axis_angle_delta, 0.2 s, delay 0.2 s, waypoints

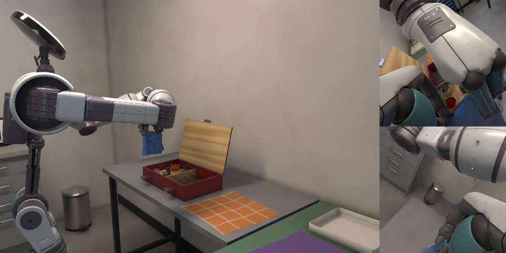R 582 323 1105, 0 0 -100, -18 98 0, 0, tips 21 45 152, 29 65 154, 6 66 154. L 676 341 1105, 0 0 -100, -16 99 0, 0, tips 22 -48 152, 29 -68 154, 6 -65 153. Base. Camera -75 -1516 1493, 46 87 -18, 88 -47 -3

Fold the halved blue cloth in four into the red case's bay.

right position: 0.0 0.0 -0.1; rotation: -0.83 0.07 -0.55 0.3; thumb: 0.3 1.9 -0.7; index: 0.0 -1.1 -0.4; middle: 0.0 -0.5 -0.3
left position: 0.0 0.0 0.1; thumb: 0.2 -1.8 -0.7; index: 0.0 1.3 -0.5; middle: 0.0 0.4 -0.2
base: 0.0 0.0 0.0
